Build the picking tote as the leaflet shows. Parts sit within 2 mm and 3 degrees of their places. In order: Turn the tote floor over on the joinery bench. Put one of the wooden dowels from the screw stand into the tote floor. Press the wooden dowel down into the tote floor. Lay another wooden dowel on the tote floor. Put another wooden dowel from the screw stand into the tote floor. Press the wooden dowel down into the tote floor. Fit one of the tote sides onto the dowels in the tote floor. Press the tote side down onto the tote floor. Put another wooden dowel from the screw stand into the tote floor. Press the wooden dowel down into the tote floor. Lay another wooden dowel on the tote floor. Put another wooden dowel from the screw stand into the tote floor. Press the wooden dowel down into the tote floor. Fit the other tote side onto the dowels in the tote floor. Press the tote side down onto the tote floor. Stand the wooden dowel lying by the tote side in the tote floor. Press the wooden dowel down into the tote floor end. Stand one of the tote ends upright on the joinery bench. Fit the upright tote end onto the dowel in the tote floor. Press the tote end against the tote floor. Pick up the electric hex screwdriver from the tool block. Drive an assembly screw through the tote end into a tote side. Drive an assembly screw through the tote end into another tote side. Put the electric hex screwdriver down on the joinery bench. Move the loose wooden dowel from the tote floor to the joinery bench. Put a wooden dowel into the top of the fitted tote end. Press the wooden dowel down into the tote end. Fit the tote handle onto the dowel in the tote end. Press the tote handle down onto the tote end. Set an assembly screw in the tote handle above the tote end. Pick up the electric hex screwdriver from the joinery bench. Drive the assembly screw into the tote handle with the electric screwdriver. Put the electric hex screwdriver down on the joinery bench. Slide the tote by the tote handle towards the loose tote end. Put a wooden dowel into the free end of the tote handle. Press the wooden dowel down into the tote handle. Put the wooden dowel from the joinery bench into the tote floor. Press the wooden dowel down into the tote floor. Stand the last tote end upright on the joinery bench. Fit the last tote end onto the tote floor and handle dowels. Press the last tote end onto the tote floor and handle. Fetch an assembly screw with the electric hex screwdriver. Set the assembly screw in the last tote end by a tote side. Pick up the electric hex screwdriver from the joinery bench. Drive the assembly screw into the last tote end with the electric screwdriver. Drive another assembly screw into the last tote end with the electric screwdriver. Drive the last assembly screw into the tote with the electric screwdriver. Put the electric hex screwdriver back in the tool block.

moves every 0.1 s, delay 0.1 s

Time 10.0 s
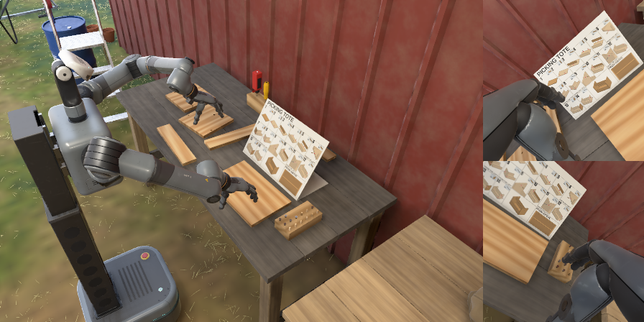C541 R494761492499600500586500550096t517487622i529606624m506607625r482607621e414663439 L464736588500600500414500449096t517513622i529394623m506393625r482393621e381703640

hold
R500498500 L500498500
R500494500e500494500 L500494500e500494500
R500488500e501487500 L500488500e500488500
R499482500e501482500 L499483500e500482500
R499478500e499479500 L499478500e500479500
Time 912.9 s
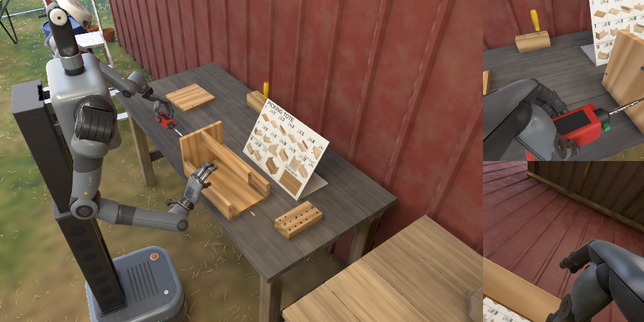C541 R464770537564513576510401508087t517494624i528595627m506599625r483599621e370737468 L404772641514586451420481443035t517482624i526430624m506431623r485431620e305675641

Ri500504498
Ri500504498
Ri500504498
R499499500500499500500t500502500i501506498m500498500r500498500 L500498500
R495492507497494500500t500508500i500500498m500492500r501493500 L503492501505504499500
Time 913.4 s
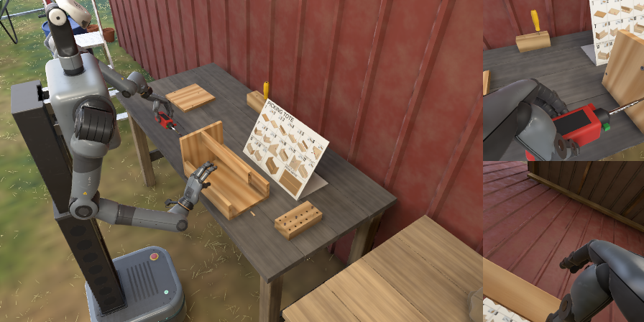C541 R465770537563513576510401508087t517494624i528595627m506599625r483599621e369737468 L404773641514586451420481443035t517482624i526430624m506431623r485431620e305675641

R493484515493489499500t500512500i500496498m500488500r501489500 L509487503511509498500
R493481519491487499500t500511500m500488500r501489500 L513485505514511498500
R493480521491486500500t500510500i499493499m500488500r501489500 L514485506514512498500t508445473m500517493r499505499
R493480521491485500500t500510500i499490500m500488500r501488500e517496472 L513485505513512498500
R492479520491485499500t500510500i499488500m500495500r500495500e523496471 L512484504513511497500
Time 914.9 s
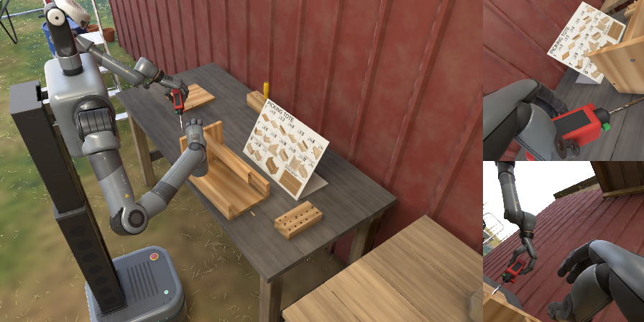C541 R450739569495553585483416552041t517518624i526576624m506576624r485576621e416725439 L423751651514598516401514501035t517482624i526430624m506431623r485431620e311670645

R495477509491487503500 L511486505513512497500r499505499
R496477505490488504500 L511486506514512498500r499505499
R498477501490489505500 L511486505514511498500r499505499
R499478497491490506500e527476503 L512486504513511497500r499505499
R499478493491491506500 L511486505513511498500r499505499
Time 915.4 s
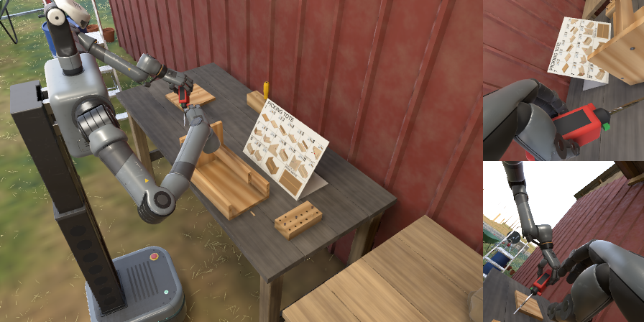C541 R447728572473566570476425562042t517518624i526576624m506576624r485576621e438712441 L430744655524590536405515526035t517482624i526430624m506431623r485431620e313668646

R500478491491492507500 L511486505514511498500r499505499
R501478487491493508500 L511486505514511497500r499505499
R502478484491493508500 L511487505513511497500r499505499
R503478480490494509500 L511487505513511498500r499505499
R505478475490495510500 L511487505514512498500r499505499
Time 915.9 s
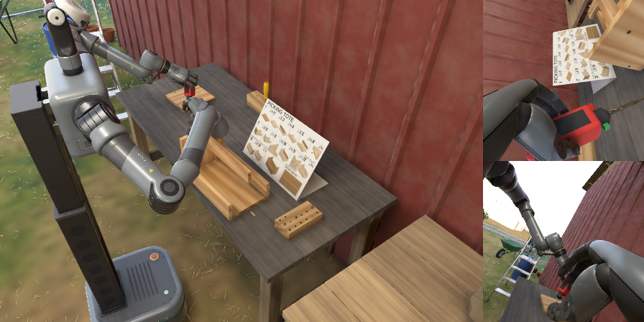C541 R447715563453573550476435572042t517518624i526576624m506576624r485576621e448698440 L437736659539576553414508551035t517482624i526430624m506431623r485431620e317667648

R505478472490495511500 L511486505514512498500r499505499
R505476470489495512500e503476490 L510487505513511498500r499505499
R506476469488496512500e501479490 L506491504508506499500r499505499
R505476470489496511500e497492493 Lr499505499
R505479472489496511500e496503497 Lr499505499
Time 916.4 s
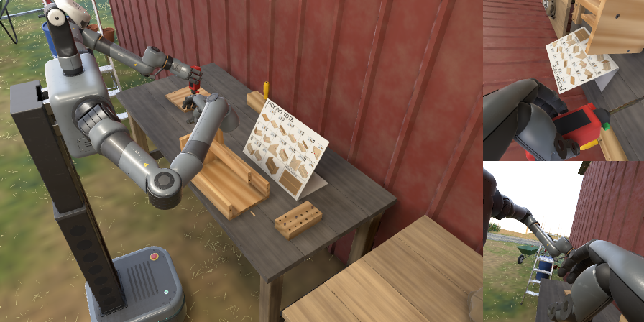C541 R450703548436570532482446582042t517518624i526576624m506576624r485576621e448689436 L442731661549565559423500564035t517482624i526430624m506431623r485431620e318666649

R505482474490496510500e496507499 L500499499500500499500r499505499
R505485477491497508500e496509500 Lr499505499
R505488480491499507500e496507499 Lr499505499
R505491482491501506500e495504497 L499499499r499505499
R506494482492502504500e496498496 Lr499505499
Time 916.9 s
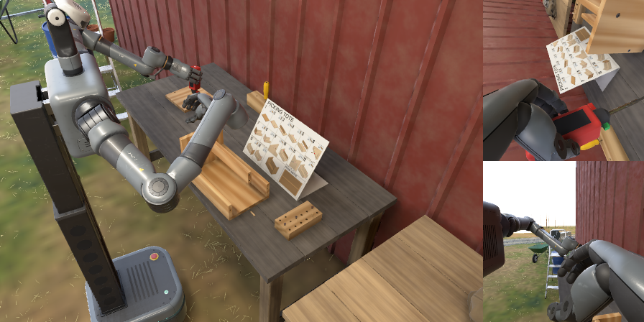C541 R453694535425563518486459590042t517518624i526576624m506576624r485576621e446692434 L442731661549564559423500564035t517482624i526430624m506431623r485431620e318667649

R507496483492503503500e496491493 Lr499505499
R507499485491504502500e496487491 Lr499505499
R508501487491505501500e496485491 Lr499505499
R508503488491506500500 Lr499505499
R509506489492507498500 Lr499505499
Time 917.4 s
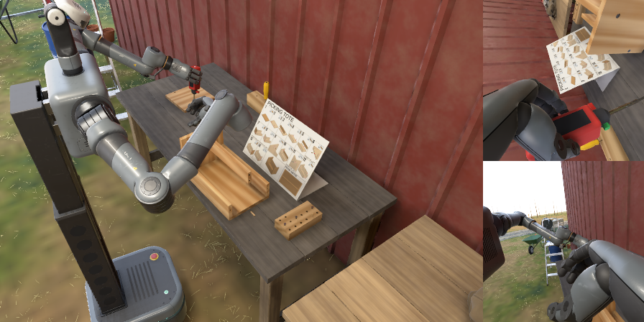C541 R457693527423563513495474596042t517518624i526576624m506576624r485576621e443687430 L442730661549564559423500564035t517482624i526430624m506431623r485431620e318667648

R509508490491508497500 Lr499505499
R510510491491510496500 Lr499505499
R510513492491511494500 Lr499505499
R511516494491512493500 Lt507445473r499505499
R511518496490512492500 Lr499505499
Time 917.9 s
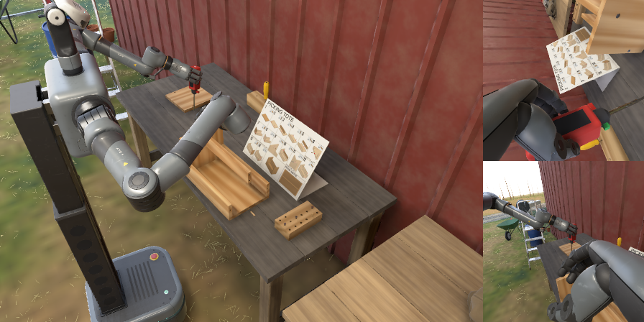C541 R463700522431571515512491599042t517518624i526576624m506576624r485576621e439678424 L442730661549564559423500564035t517482624i526430624m506431623r485431620e318667648

R512520497490513491500 Lr499505499
R512520498491514490500e491474493 Lm500517493r499505499
R510520499492513490500e491472495 Lr499505499
R510520500492512491500 Lr499505499
R510519500492512491500 Lr499505499
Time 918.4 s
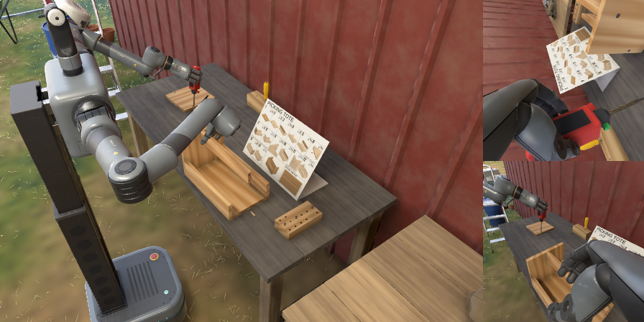C541 R470711521448584517535503593042t517518624i526576624m506576624r485576621e433666420 L442730661549564559423500564035t517482624i526430624m506430624r485431620e318666648

R510520499492513491500 Lr499505499
R510520499492513490500 Lr499505499
R510520500492512490500 Lr499505499
R510519500492512491500 Lr499505499
R510519500493512491500 Lr499505499
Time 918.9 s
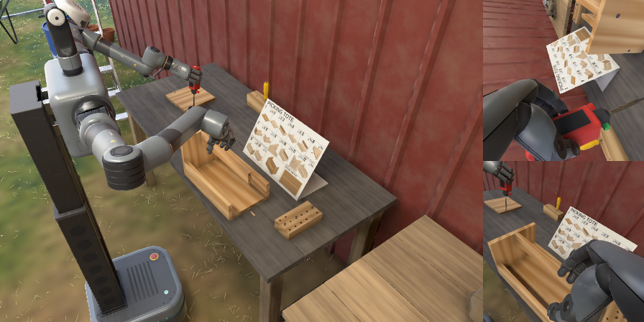C541 R476722521467593513557509582042t517518624i526576625m506576624r485576621e432656420 L442730661549564559423500564035t517482624i526430624m506430624r485431620e318666648

R510520500493512491500 Lr499505499
R510520500492512491500 Lr499505499
R510520501492512491500 Lr499505499
R511520501492512490500 Lr499505499
R511520500492513490500 Lm500516494r499505499
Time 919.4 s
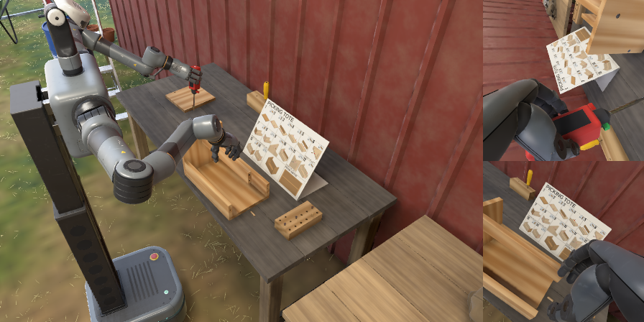C541 R482734521484599504575509565042t517518624i526576624m506576624r485576621e435667420 L442730661549564559423500564035t517482624i526430624m506430624r485431620e318666648

R511521500492513491500 Lr499505499
R511521501492512491500 Lr499505499
R510520501492512491500 Lr499505499
R511520500492512490500 Lr499505499
R510519500492511491500 Lr499505499
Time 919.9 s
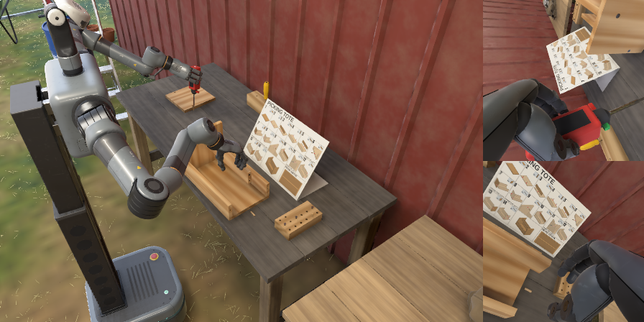C541 R489745521501600491590503544042t517518624i526576625m506576624r485576621e439688426 L442730661549564559423500564035t517482624i526430624m506430624r485431620e318666648

R506512500495507494500 Lr499505499
Lr499505499
Lr499505499
R499500499 Lr499505499
Lr499505499
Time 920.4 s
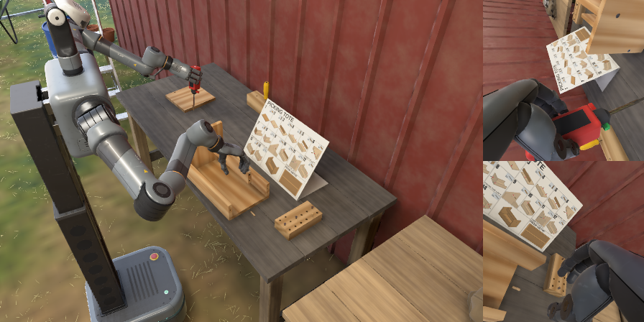C541 R491749521507599485593499536042t517518624i526576624m506576624r485576621e441696431 L442730661549564559423500564035t517482624i526430624m506430624r485431621e318666648

Lr499505499 B500500509
Lr499505499 B500500525
R499500501 Lr499505499 B500500544
L497499502r499505499 B500500557
R498499502 Lr499505499 B500500563
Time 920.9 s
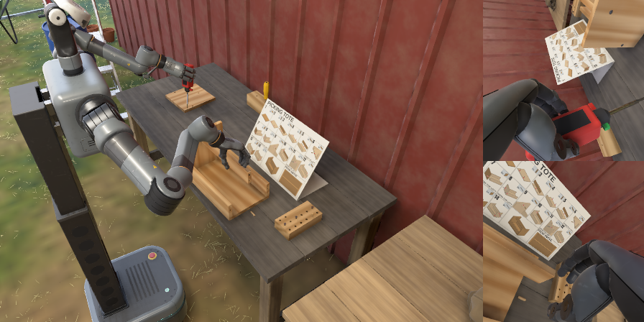C541 R491750537509599486588499547042t517518624i526576624m506576624r485576621e451696442 L426730670542564564416500555035t517482624i526430624m506430624r485431621e304666644

R499499501 Lr499505499 B500500561
Lr499505499 B500500552
Lr499505499 B500500538
L502498497r499505499 B500500519
R501500498 Lr499505499
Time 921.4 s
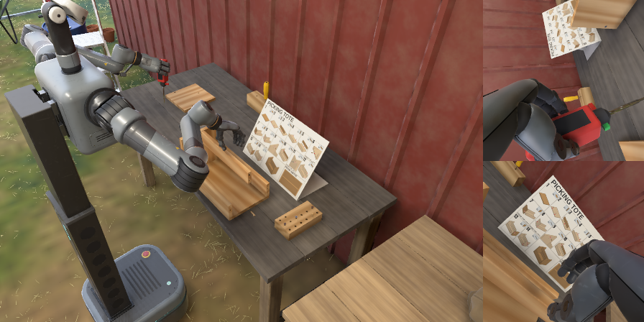C541 R486749560511598487579499561042t517518624i526576624m506576624r485576621e463697459 L400731680531564570408500540035t517482624i526430624m506430624r485431621e286666634

R501500497 L503499498r499505499
L502499499r499505499
Lr499505499
Lr499505499
Lr499505499
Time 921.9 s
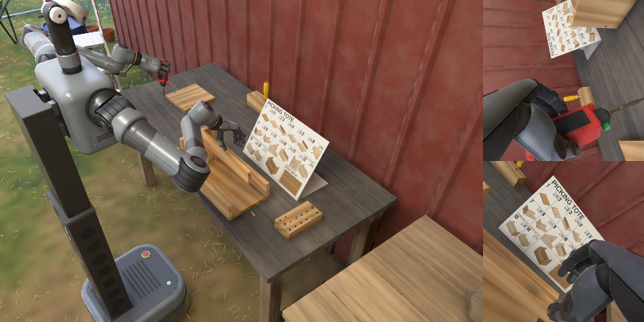C541 R487749559511599487579499561042t517518624i526576625m506576624r485576621e463696459 L401730680531564570408500540035t517482624i526430624m506430624r485431621e285666634

Lr499505499
Lr499505499
Lr499505499
Lr499505499
R500506500 Lt508445473r499505499
R499517500500500501500 Lr499505499
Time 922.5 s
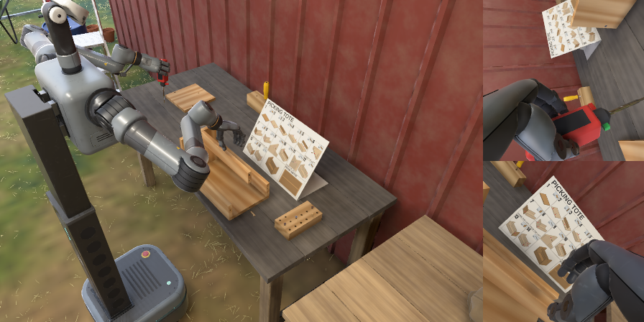C541 R487749559511599487579499561042t517518624i526576624m506576624r485576621e463696459 L401730680531564570408500540035t517482624i526430624m506430624r485431621e285666634

R499523500 Lr499505499
R500524501499499501500 Lr499505499
R501523500 Lr499505499
R501520498 Lr499505499
R501519497 Lr499505499
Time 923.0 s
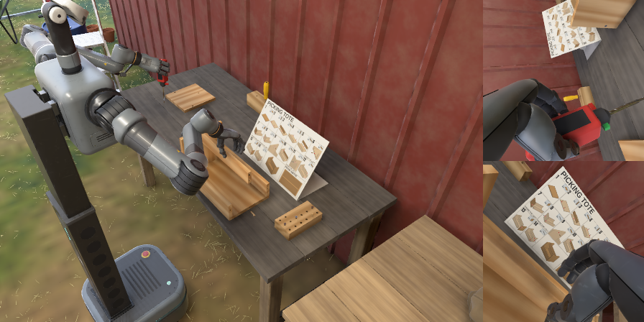C541 R487761560510599486579501562042t517518624i526576624m506576624r485576621e461701460 L400730680531564570408500540035t517482624i526430624m506430624r485431621e285666633

R501519497 Lr499505499
R501513498 Lr499505499
R501505498 Lr499505499
R500501499 Lr499505499
Rt500501500r500499500 Lr499505499
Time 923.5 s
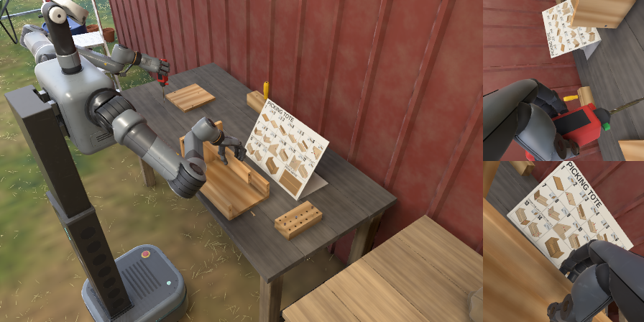C541 R487769558510599486579501562042t517518624i526576624m506576624r485576621e459704460 L400730680531564570408500540035t517482624i526430624m506430624r485431621e285666633

Rt500505500i500496500m500496500r500495500 Lr499505499
Rr500494500 Lr499505499
Rt500505500i500496500m500496500r500494500 Lr499505499
Rt500504500i500496500m500496500r501494500 Lr499505499
Rt500504500i500496500m500496500r501494500 Lr499505499
Rt500504500i500496500m500496500r501494500 Lr499505499
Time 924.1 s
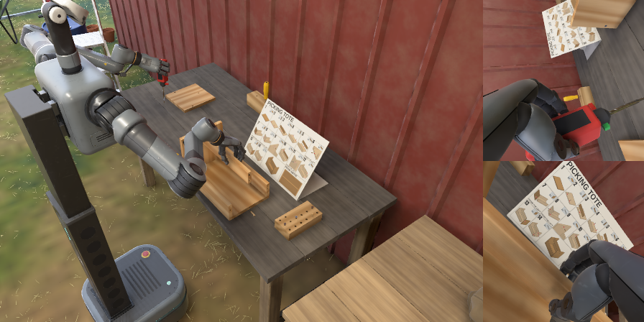C541 R487769558510599486579501562031t517523624i526571624m506571624r486568621e459704460 L400730680531564570408500540035t517482624i526430624m506430624r485431621e285666633

Rt500504500i500496500m500496500r501494500 Lr499505499
Rt500504500i500496500m500496500r501494500 Lr499505499
Rt500504500i500496500m500496500r500499499 Lr499505499
Rt500505500i500496500m500496500r500500499 Lr499505500
Rt500505500i500496500m500496500 Lr499505500
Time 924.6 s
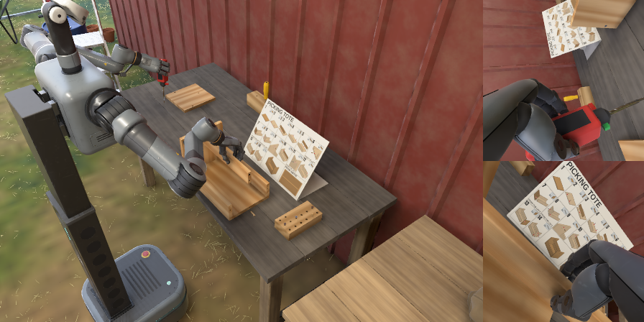C541 R487768559510599486579501562019t517529624i525565625m506564624r486562622e459704460 L400730680531564570408500540035t517482624i526430624m506430624r485431621e285666633

Rt499500500i500495500m500498500 Lr499506499
Rt501512496i500494498m500497499r500498499 Lr499507499
Rt504532486i499483493m500491496r500495498 Lr499507499
Rt508548472i498473487m500485493r501493498 Lr499507499
Rt508549468i498471485m500484492r501493498 Lr499507498
Rt509549468i498470485m500483492 Lr499507498
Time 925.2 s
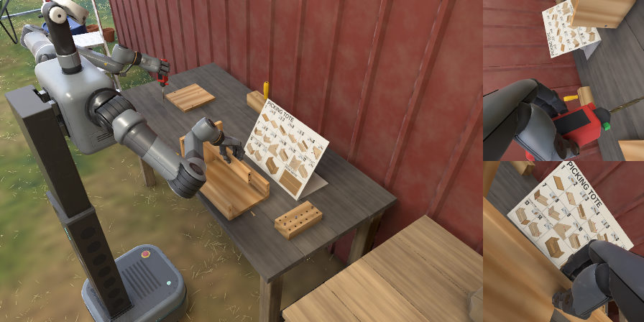C541 R487769558510599486579501562012t516534623i525562624m506562624r486562621e459704460 L400730680531564570408500540035t517482624i526430624m506430624r485431622e285666633

Rr501492497 Lr499507498
Lt508445472r499506499
Lr499506499
Lr499506499
Lr499507498
Lr499507498
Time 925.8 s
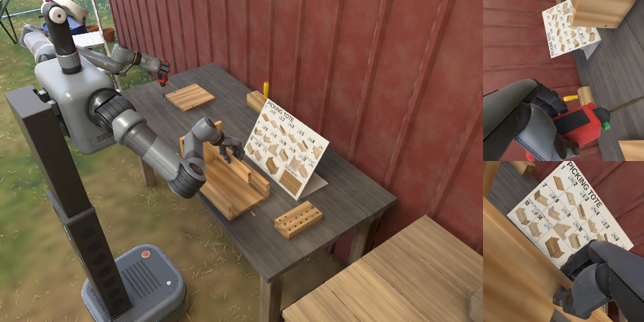C541 R487769558510599486579501562011t516534623i525562624m506562624r486562621e459704460 L400730680531564570408500540035t517481624i526430624m506430624r485431621e285666633

R496499507 Lr499507498
R490499518500501500500e503511517 Lr499506499
R484499528e503516524 Lr499506499
R482499532e502517527 Lr499506499
R481499533e501517528 Lr499507498
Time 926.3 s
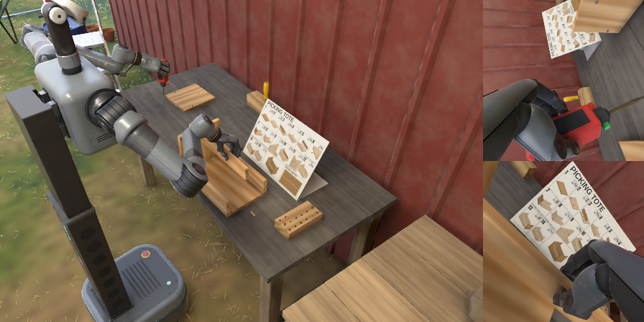C541 R484769565510598486579501561011t516534623i525561624m506562624r486562621e460708465 L401730679531564570408500540035t517481624i526430624m506430624r485431621e285666634

R481499532501501500500e500516529 Lt507446473r499507498
R481499530e499515530 Lr499507498
R482500530500501501500e499514530 Lr499506499
R482499530e498512531 Lr499506499
R481499530501501500500e497510530 Lr499506499
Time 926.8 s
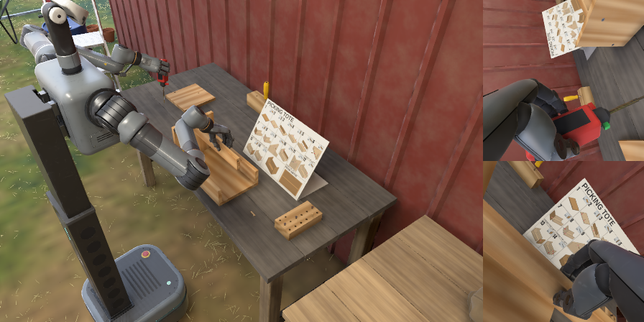C541 R475769581510598485580501560011t515534623i525561624m506562624r486562621e460716481 L401730680531564570408500540035t517481624i526430624m506430624r485431621e285666634

R481500531501501500500 Lr499507498
R481500531 Lr499507498
R481499531 Lr499507498
R482500531 Lr499506499
R482500531501501500500t512548468 Lr499506499
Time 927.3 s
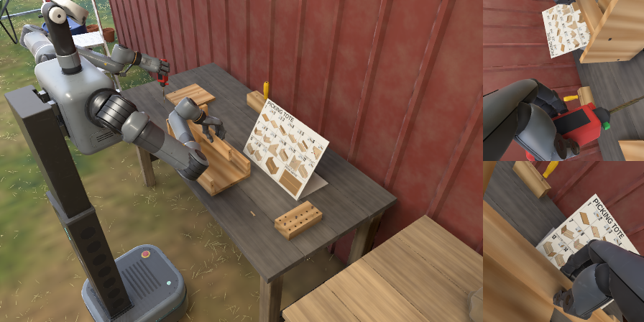C541 R466769596510598486581501559011t515534623i525561624m506562624r486562621e458721497 L400730680531564570408500540035t517481624i526430624m506430624r485431621e285666633

R482500530 Lr499506499
R481500531501501501500e492501532 Lr499507498
R481500531e492499532 Lr499507498
R481500531500501500500 Lr499507498
R482500530 Lr499506499
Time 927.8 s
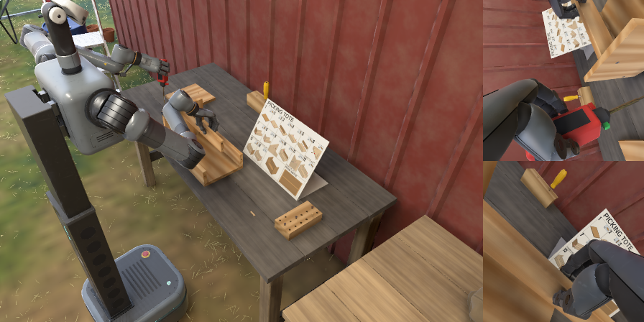C541 R456768612509598485582501557011t516534623i525561624m506562624r486562621e452722516 L401730680531564570408500540035t517481624i526430624m506430624r485431621e285666633

R486500523 Lr499506499
R492500512 Lr499506499
Lr499507498
Lr499507498
R499500500 L501499499r499507498
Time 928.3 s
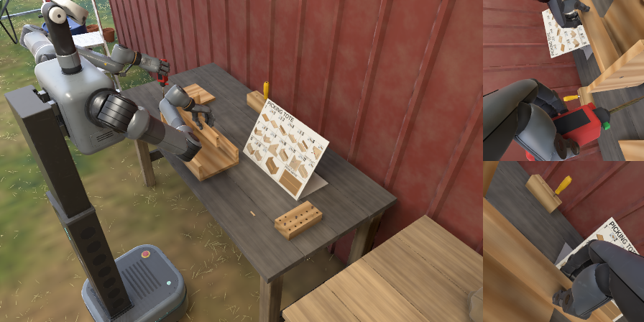C541 R453768618510598485582501557011t517534623i525561624m506562624r486562621e449721522 L400730680531564570408500540035t517481624i526430624m506430624r485431621e285666633

Rt510548470i498472486r500493498 Lr499506499
Rt505525490i499486495m500492497r500496499 L506495500498500500500r499506499
Rt500499500i500499500m500499500r500501500 L516488501496500501500r499506499e517485511
R500500500i500501500m500501500 L524483503495500502500r499507498e521484514
R500495500t500499500i500501500m500502500r500502500 L526482504495500503500r499507498e519490513
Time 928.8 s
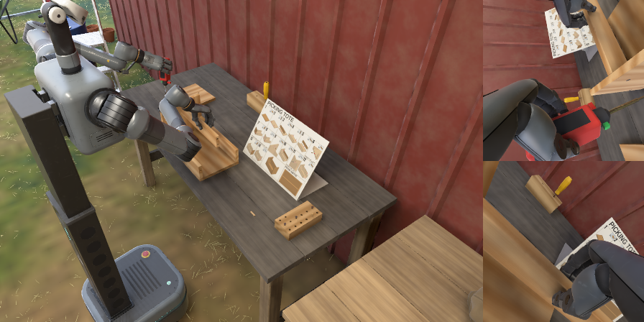C541 R453768618510598486582500558014t516532623i525562625m506563625r486563621e449722522 L405728680530567568408501540035t517481624i526430624m506430624r485431621e288664636

R499484501t500499500i500502500r500502500 L527480503494500503500r499507498e520498513
R498474502t500498499i500503499m500503499r500503500 L529478501493500503500m500516494r499506499
R499471499500499500500t501490500i501509500m500508500r499508500 L529479499492500503500r499506499
R503471493500497501500t501486500i501513500m500513500r499513500 L528482496492500503500r499506499
R512475481501493501500t500489500i501509500m500510500r499510500e518494477 L527484492491500504500r499507498
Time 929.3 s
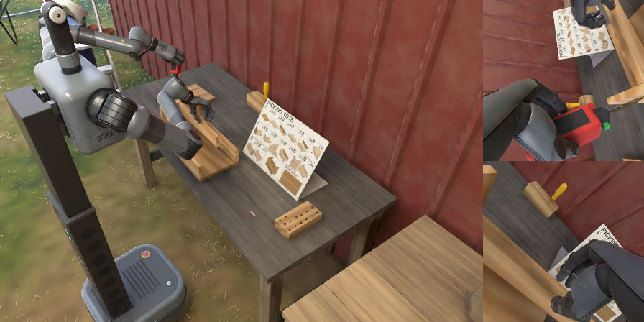C541 R452758618509599486581501559028t517525623i526569625m506569624r485570621e451720523 L420719682526577558408501540035t517481624i526430624m506430624r485431621e300663644

R519479469501489502500t500495500m500504500r500504500 L526485489490500504500r499507498
R523480461501486502500 L526487484489500504500r499507498
R524480458501485502500 L525488480488500505500r499506499
R523481458501485502500 L525490478487500506500r499506499
R523481459500485502500 L524492475486500506500r499506499
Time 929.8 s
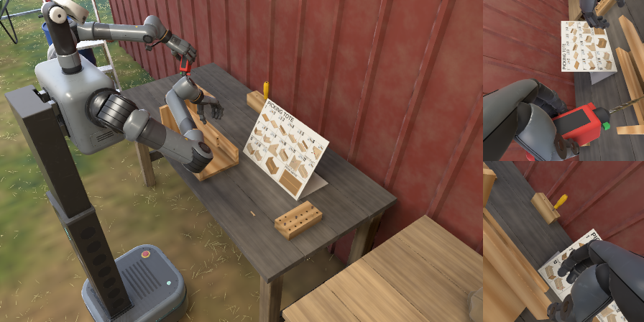C541 R464746600509599491565501576042t517517623i526576624m506576625r485576621e461716502 L434713674518590540408501540035t517481624i526430624m506430624r485431621e315668650

R524483459500485503500e511477445 L523494472484499506500r499507498
R525485459501485503500 L523496469483499506500r499507498
R525487458501485502500 L522498467484500507500r499507498
R525489457501485502500 L520499467484500507500r499506499e531502501
R525491457501485503500 L517501467485499506500r499506499
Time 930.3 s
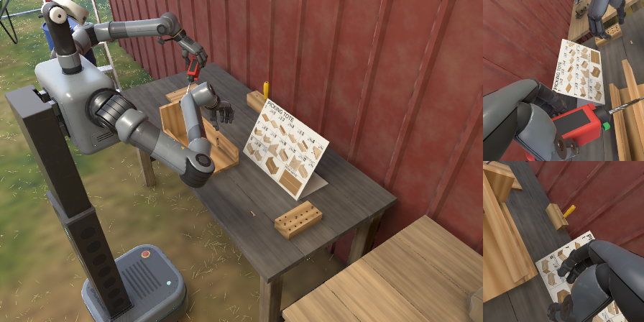C541 R478738578507600495540502591042t517517623i526576624m506576625r485576621e465704471 L447712657506599511408501539035t517481624i526430624m506430624r485431621e333672653

R524493458500485503500 L513504469486499505500r499506499
R524495458500484502500 L510507470487500505500r499507498
R524498458501484502500 L508509471488500505500r499507498
R525499457501485503500 L505511471489499504500r499507498
R526500456500485503500 L503513471490499504500r499506499
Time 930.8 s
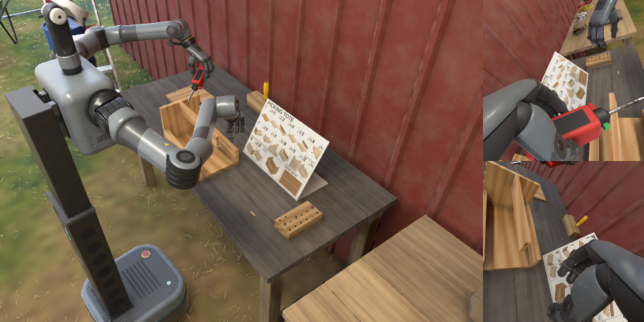C541 R491735555504600498512501599042t517517623i526576624m506576625r485576621e460683448 L453716639496599486407502538035t517481624i526430624m506430624r485431621e344675652

R526500456500484502500 L500514472491500504500r499506499
R523500461501485502500 L497516472491500503500r499507499
R513500477501491502500 L494519473492500503500r499507498
R503500492 L491522473493500503500r499507498
L489524471493500503500r499507498
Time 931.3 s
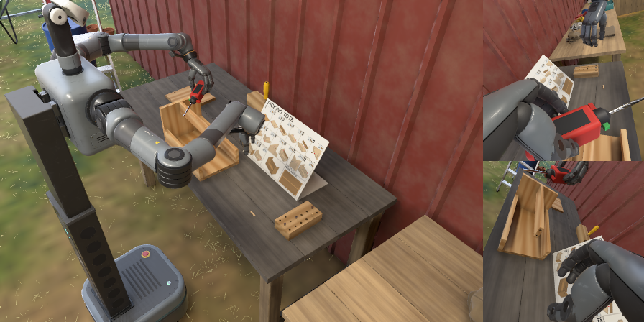C541 R503735537500600501490499599042t517517623i526576624m506576625r485576621e456675442 L452725623490595469407502537035t517481624i526430624m506430624r485430621e346682651

L488527470493500503500r499507499e494512497
L488528469493500503500r499507499e494512497
L490524471494500502500r499507498
L494514482496500501500r499507498
Lr499507498
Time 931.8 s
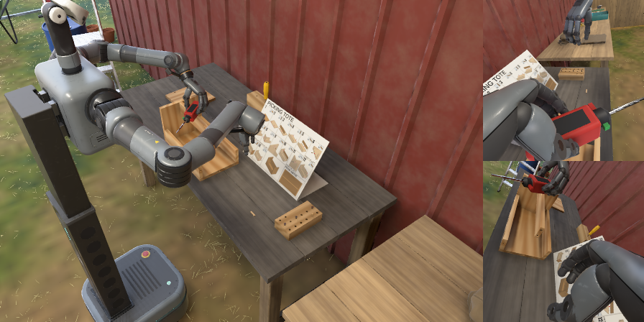C541 R502735537500600500490500599042t517517623i526576624m506576625r485576621e456675442 L446739607485590458407502537035t517481624i526430624m506430624r485430621e343689649

R499500500 L499499500r499507499
R499500500 Lr499507499
Lr499507498 B500500498
R500500500 Lr499507498 B503500491
L500498500r499507498 B508500479
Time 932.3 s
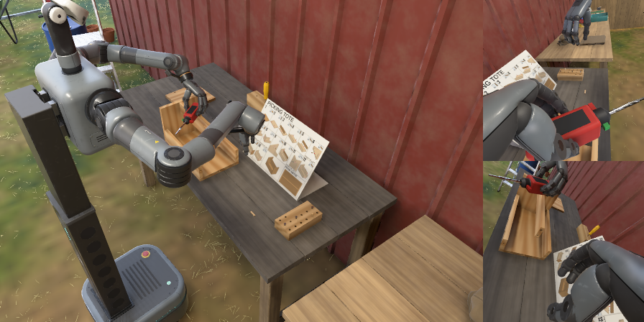C541 R502735537500600500490500599042t517517623i526576624m506576625r485576621e456675442 L446740606485589458407502537035t517481624i526430624m506430624r485430621e343690649

R501500499 Lr499507498 B513500464
L503500500r499507498 B517499450
Lr499507499 B521499440
R501501498 L502499498r498506499 B524498433
Lr499507499 B526498429
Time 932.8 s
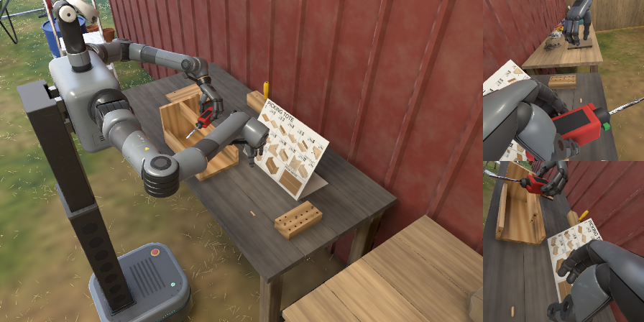C541 R509735517500600500507500600042t517517623i526576624m506576625r485576621e449675433 L466740595478589461415502552035t517481624i526430624m506430624r485430621e367690654

Lr499507498 B527498426
Lr499507498 B526498428
Lr499507498 B525498430
Lr498507498 B523498436
Lr498507499 B521499446
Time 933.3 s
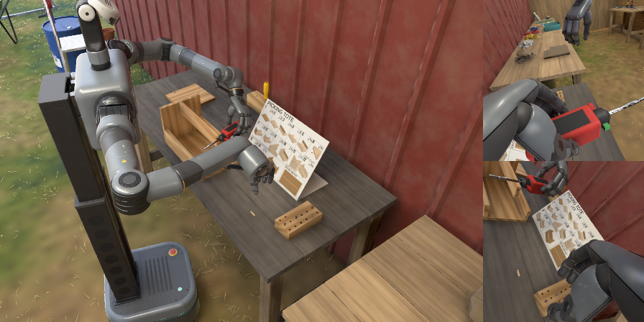C541 R514735483500600500534500594042t517517623i526576624m506576625r485576621e432675418 L493740570468589468432502573035t517481624i526430624m506430624r485430621e414690653

Lr498506499 B517499457
R499499501 Lr498506499 B512499468
Lr499507498 B507499480
R498498502 L498498502r499507498
L498498502r498507498
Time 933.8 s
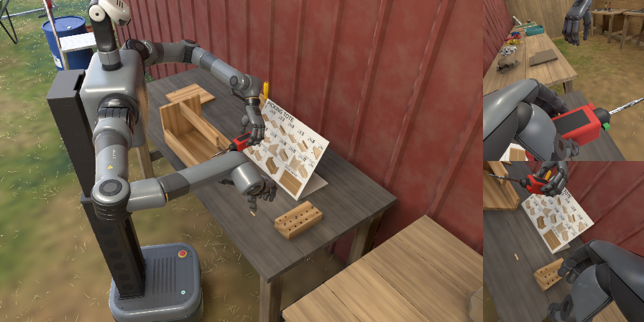C541 R513735467500600500546500589042t517517623i526576624m506576625r485576621e422675413 L504740555464589473442502582035t517481624i526430624m506430624r485430621e440690647

Lr498507499
Lr498506499
Lr498507499
Lr498507498
R500500500 Lr498507498
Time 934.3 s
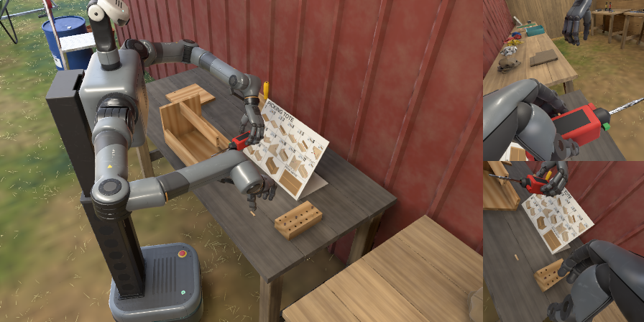C541 R513735467500600500545500589042t517517623i526576624m506576625r485576621e422675413 L503740556465589473442502581035t517481624i526430624m506430624r485430621e440690648

Lr498507498
Lr498506499
Lr498506499
L500506500r498506499 B500500500
L500526500499501500500r498507498
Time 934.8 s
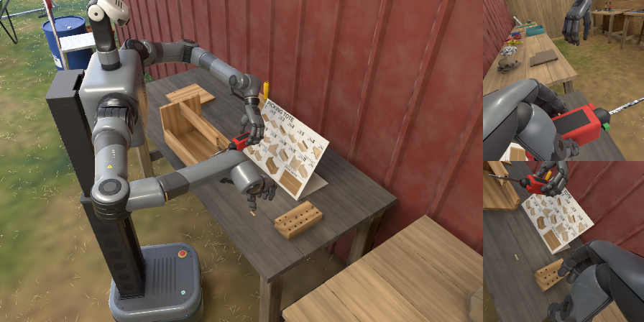C541 R513735467500600500546500589042t517517623i526576624m506576625r485576621e422675413 L503740556465589473442502581035t517481624i526430624m506430624r485430621e440690647

L500546501498502499500r498507498
L500553502r498507498
L500553502498501499500r498506499
L499553501498502499500r498506499e499522486
L499552500499502498500r498506499
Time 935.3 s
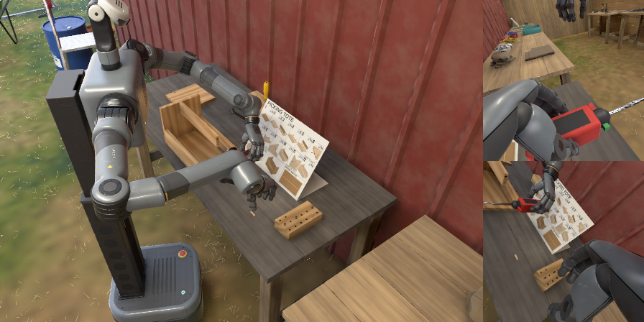C541 R513735467500600500546500589042t517517623i526576624m506576625r485576621e422675413 L503766557465589471444505583035t517481624i526430624m506430624r485430621e439701643

L500552501499502498500r498507499
L500551501498502499500t509446473r498507498
L500548501498501499500r498507498
L500545501499501499500r498507498
L500538501r498506499
